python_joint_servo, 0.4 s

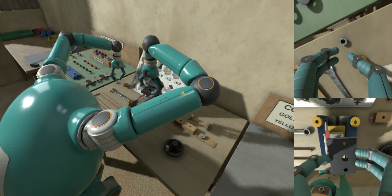R joints 128 66 -66 116 -64 100 -10, 405 -118 1023, 0 0 -100, 5 -100 0, 44, tips 0 -31 130, 12 29 131, -12 30 131. L joints 127 81 -100 103 -73 82 18, 499 289 892, -7 2 -100, 89 -45 -7, 17, tips 0 17 145, 12 -16 147, -12 -16 146. Torso joints 378. Base. Camera -59 -533 1453, 58 54 -61, 69 -72 2
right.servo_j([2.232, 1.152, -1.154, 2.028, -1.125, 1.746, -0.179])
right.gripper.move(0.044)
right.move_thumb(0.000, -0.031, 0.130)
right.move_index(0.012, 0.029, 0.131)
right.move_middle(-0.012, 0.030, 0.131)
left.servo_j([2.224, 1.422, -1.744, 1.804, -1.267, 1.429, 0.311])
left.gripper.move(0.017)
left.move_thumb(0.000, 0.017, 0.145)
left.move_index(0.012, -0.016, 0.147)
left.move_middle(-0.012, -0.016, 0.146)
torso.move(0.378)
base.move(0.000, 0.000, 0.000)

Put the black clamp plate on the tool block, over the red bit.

right.servo_j([2.250, 1.091, -1.191, 2.021, -1.138, 1.703, -0.076])
right.gripper.move(0.029)
right.move_thumb(0.000, -0.015, 0.124)
right.move_index(0.012, 0.016, 0.126)
right.move_middle(-0.012, 0.016, 0.126)
left.servo_j([2.192, 1.443, -1.755, 1.767, -1.283, 1.418, 0.315])
left.move_thumb(0.000, 0.018, 0.145)
left.move_index(0.012, -0.016, 0.146)
left.move_middle(-0.012, -0.017, 0.146)
